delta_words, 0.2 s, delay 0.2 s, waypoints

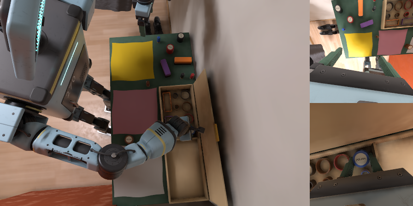R 184 995 127, 42 91 2, 7 0 -100, 43. L -34 668 533, 0 100 0, -23 0 -97, 110. Base. Camera 1039, 0 96 27, 100 0 0

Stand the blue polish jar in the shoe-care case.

R right 0 tipaway 0 open 10 L right 0 B500501500
